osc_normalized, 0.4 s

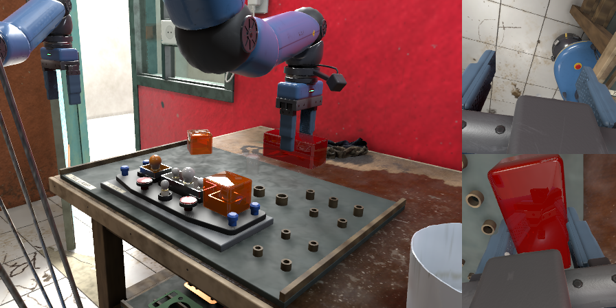R 577 -145 106, 1 0 -100, 100 -9 1, 57. L 406 444 145, 0 0 -100, 0 -100 0, 94. Base. Camera -122 -510 320, 76 58 -30, 61 -79 3

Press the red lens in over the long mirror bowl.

[-0.446, 0.220, 0.228, 0.004, 0.004, 0.000, -0.01, 0.000, 0.000, 0.000, 0.000, 0.000, 0.000, -1.00, 0.000, 0.000, 0.000]
